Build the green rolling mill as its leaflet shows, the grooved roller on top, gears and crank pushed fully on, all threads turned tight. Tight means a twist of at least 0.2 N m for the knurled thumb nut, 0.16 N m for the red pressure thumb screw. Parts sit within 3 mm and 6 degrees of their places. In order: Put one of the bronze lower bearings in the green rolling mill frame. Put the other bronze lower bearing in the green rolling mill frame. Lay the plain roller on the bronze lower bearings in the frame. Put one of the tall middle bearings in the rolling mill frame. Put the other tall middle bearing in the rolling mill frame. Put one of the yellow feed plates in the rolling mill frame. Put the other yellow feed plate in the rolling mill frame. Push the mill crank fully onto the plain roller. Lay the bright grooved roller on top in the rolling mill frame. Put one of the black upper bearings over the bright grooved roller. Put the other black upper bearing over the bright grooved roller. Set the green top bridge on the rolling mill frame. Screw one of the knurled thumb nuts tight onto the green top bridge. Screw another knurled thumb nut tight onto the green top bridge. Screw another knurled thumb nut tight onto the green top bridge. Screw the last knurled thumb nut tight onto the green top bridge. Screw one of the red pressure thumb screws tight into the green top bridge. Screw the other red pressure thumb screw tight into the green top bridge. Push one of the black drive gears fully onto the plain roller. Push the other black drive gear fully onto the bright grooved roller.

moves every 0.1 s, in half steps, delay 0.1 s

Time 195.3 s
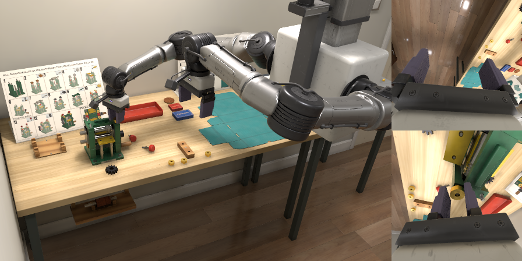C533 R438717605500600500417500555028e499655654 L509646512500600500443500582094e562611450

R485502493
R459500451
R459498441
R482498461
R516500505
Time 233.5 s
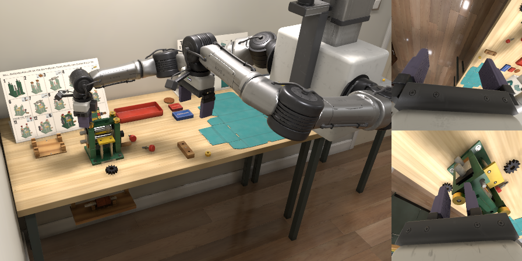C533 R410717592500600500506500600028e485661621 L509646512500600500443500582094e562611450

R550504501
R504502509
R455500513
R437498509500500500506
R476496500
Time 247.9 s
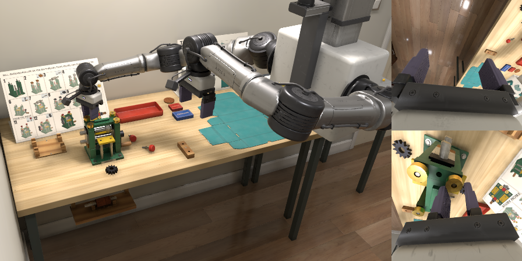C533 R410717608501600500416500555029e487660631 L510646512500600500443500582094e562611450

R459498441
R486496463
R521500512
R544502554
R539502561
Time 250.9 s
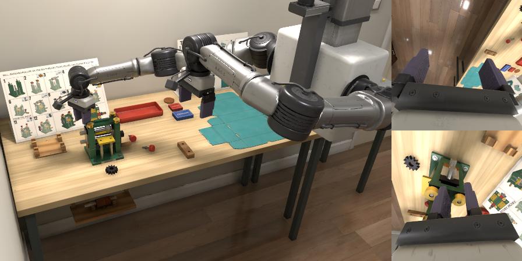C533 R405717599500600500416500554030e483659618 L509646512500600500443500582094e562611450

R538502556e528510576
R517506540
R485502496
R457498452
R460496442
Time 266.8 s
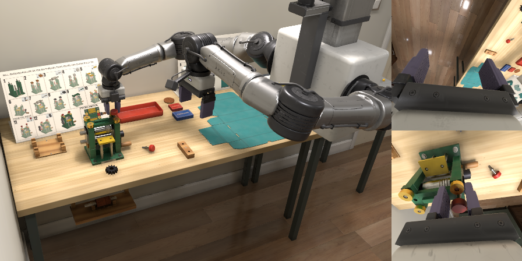C533 R430714614500600499589501545031e500655656 L510646512500600500443500582094e562611450

R531502430
R527502456
R510500503
R484500553
R474500563
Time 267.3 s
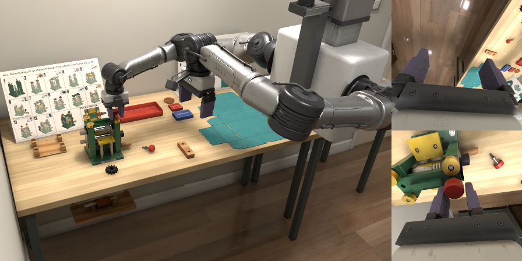C533 R435714607499600499589501545032e500656655 L510646511500600500443500582094e562611450

R489498523
R507500482
R507500480
hold
R500500500
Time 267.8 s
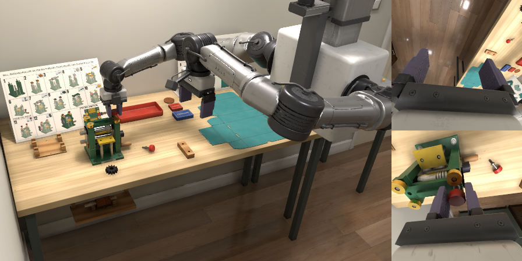C533 R433714610500600499589501545031e500656656 L510646512500600500443500582094e562611450

hold
hold
R497500517
R494500529
R488500524
R488500507
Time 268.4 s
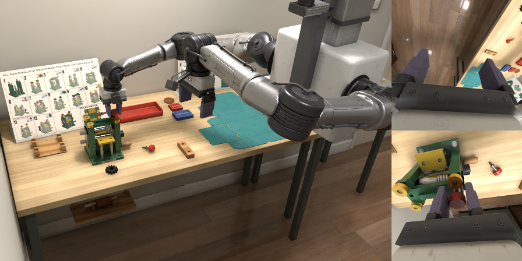C533 R432714612499600499589501545032e501655656 L509646511500600500443500582094e562611450

R504500468
R524500438
R528500450
R517498490
R494498536
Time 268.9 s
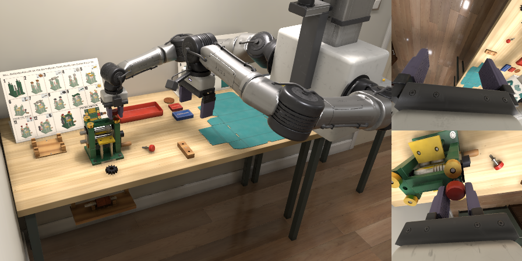C533 R435714605500600500589500545031e500657655 L510646512500600500443500582094e562611450

R476500565
R472500550
R482500516
R505500466
R524500435
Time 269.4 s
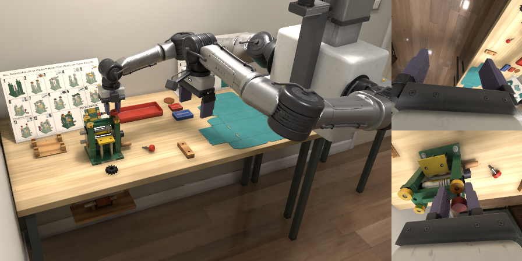C533 R431714614500600500589500545031e500656656 L510646512500600500443500582094e562611450

R528500447
R519500486
R496500535
R476500565
R472500553
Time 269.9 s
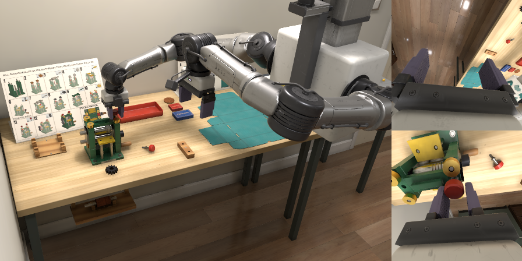C533 R435714607499600499589501545032e500656656 L510646511500600500443500582094e563611450

R480500517
R505500466
R526500434
R530500449
R519500486
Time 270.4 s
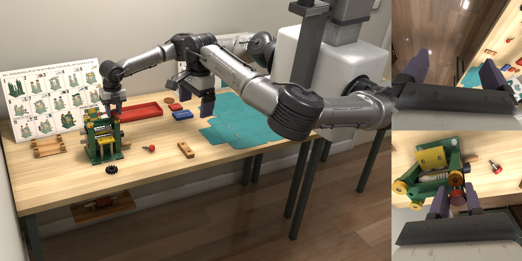C533 R434714608500600500590500545032e500657655 L510646512500600500443500582094e562611450

R494500536
R477500564502500499505
R484500536
R501500494
R507502480
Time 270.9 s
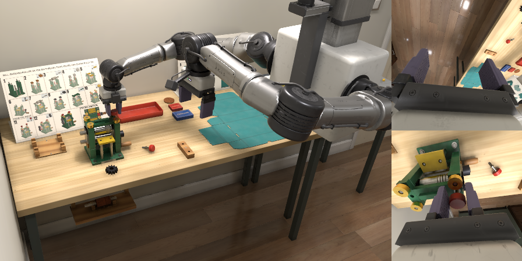C533 R432714612500600499589501545031e500656656 L509646512500600500443500582094e562611450

hold
hold
hold
hold
hold
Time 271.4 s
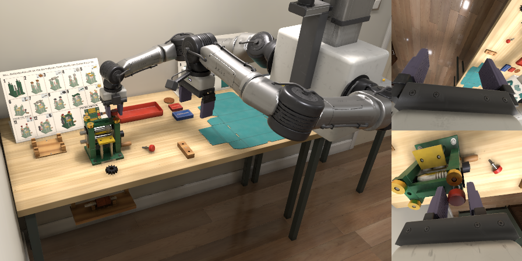C533 R433714610500600500589500545037e500656656 L510646512500600500443500582094e562611450

R500478500
R503456500
R510440500501496502500
R524442500505488504510
R546468501512480506500
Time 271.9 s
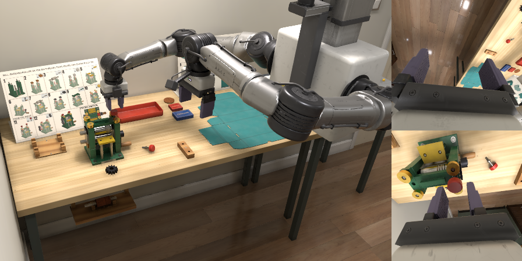C533 R435705610499600501588501547037e501653657 L510646512500600500443500582094e562611450

R563506501516472508500
R574546500517466510500
R579570499517464513500
R578584498515466514500
R573588499515468514500
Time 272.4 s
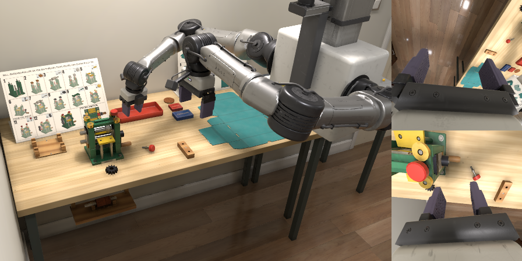C533 R453713610486598513571501570047e507646666 L510646512500600500443500582094e562611450

R568590498513468515500
R566590499511470515500
R565586497509472516500
R559580496508474514500
R545562497505478511500
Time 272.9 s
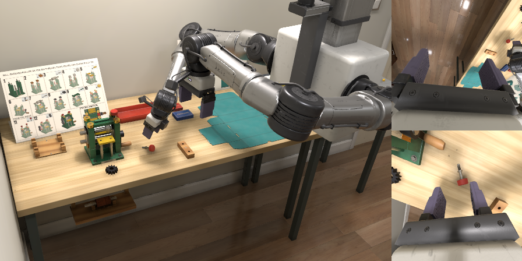C533 R471737610468593518549500587047e510651668 L510646512500600500443500582094e562611450

R529540499503486508500
R514518499502494503500
R504506499501498502500
hold
hold
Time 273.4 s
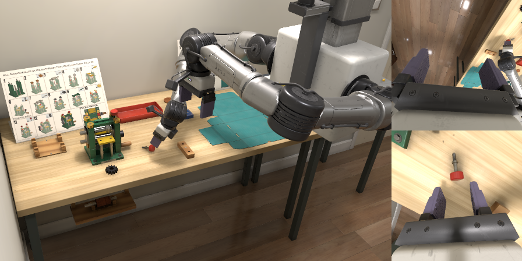C533 R477745609462591517541501591047e511656667 L510646512500600500443500582094e562611450

R494516505e495504494
R486534508
R480542507
R483544507
R486536508
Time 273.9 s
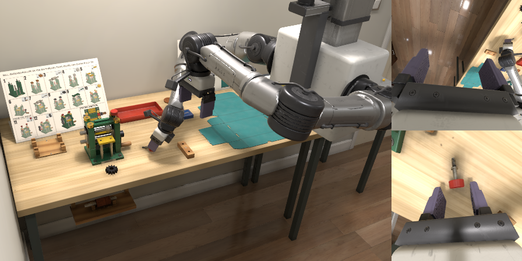C533 R474752611462591517541500591047e511659665 L510646512500600500443500582094e562611450

R489526505
hold
hold
R500500500
R500500500500500500471
hold
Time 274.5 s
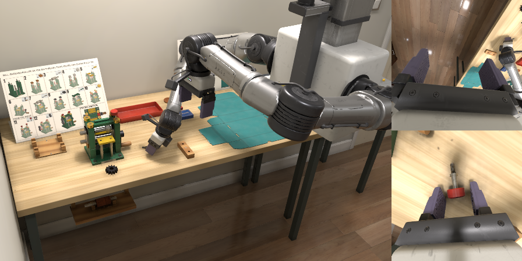C533 R472756612462591517541500591047e511663664 L510646512500600500443500582094e562611450

hold
hold
hold
hold
hold
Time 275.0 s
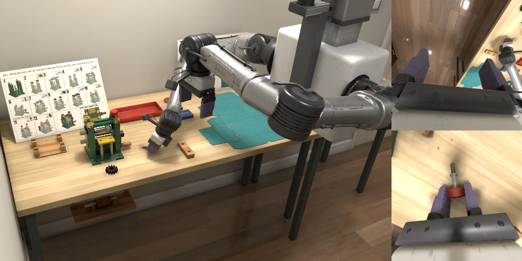C533 R472756612462591517541500591028e511663664 L510646512500600500443500582094e562611450

hold
R500478500
R500452500
R496428501500502500500
R494416499500504497500
R494410499499504496500
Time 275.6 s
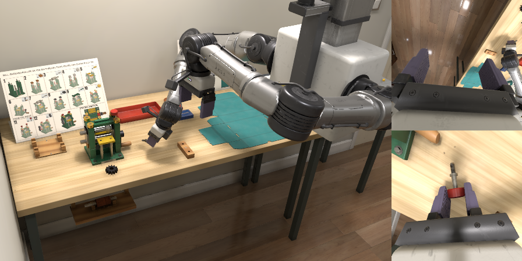C533 R472745611462591517542501591028e511657666 L510646512500600500443500582094e562611450

R490410500497506492500
R486412498496508491500
R479412495493512488500
R468414494490520483500
R455414493485526476500
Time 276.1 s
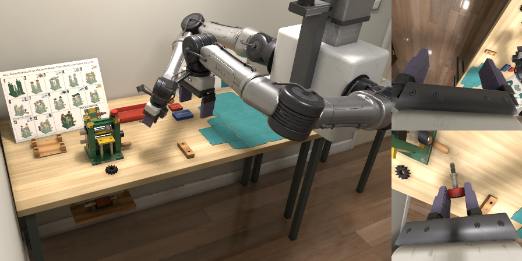C533 R468720611472595516549500587028e511642670 L510646512500600500443500582094e562611450

R436420487475538469500
R420426482465548462500
R408432476455554459500
R404438473450556462500
R400452471446556467500
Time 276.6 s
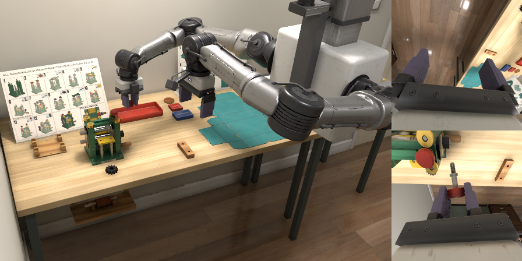C533 R447700606506599489580501560028e507644666 L510646512500600500443500582094e562611450

R394468471443558472500e459542443
R393496472440558479500
R392520475441558486500
R406540479448550493500
R425546485460540499500
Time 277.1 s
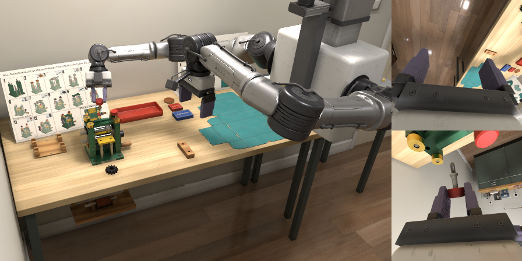C533 R419696598507575434599500510028e496657650 L510646512500600500443500582094e562611450

R452544493477526502500
R476540498490514503500
R493526500
R498510501500502500500
hold
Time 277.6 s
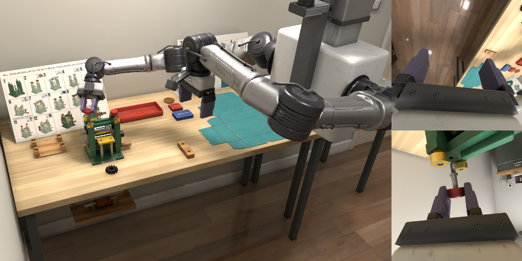C533 R410705597495563423600501494028e493665641 L510646512500600500443500582094e562611450

R500500500
hold
R500506500503500500500
R498510497507500500500
R498510497
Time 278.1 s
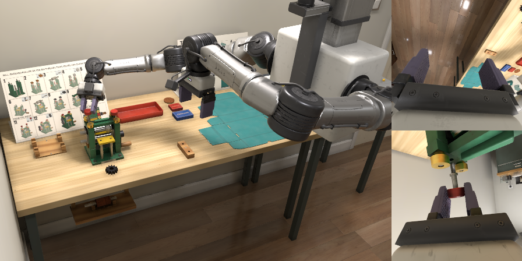C533 R410706597495564424600501494028e493665640 L510646512500600500443500582094e562611450

R499510498
R500512500
R500514500
R500512500
R501512502
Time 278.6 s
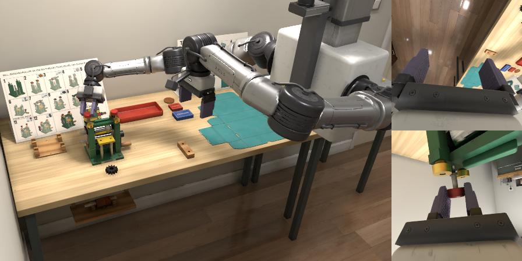C533 R410709596495566425600501494028e493666639 L510646512500600500443500582094e562611450

R500510500
hold
R500504497
hold
hold
R500500500
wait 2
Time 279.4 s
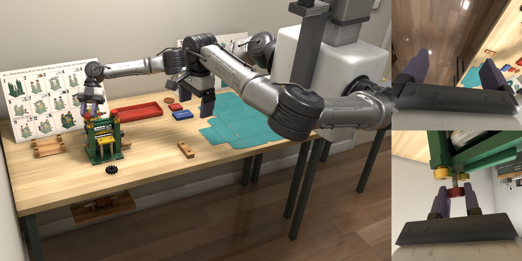C533 R410710596495566425600501494028e493666638 L510646512500600500443500582094e562611450

hold
R499500498500500500510
R500500500500500500505
hold
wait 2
R500504500512500499500
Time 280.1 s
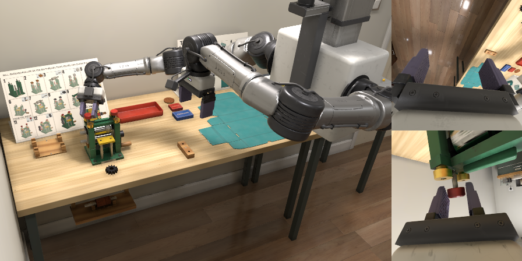C533 R410710596495566425600501494033e493666638 L510646512500600500443500582094e562611450

R500508497526500498500
R500510500540500498500
R500510503551500495500
R500510503556500496500
R500508503556500496500
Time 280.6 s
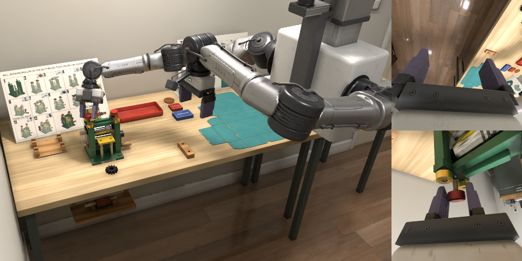C533 R410713597497587450600500494033e491662638 L510646512500600500443500582094e562611450

R501508504554500496500
R501506504554500496500
R501504504545500497500
R500502503532500499493
R500500503517500500500
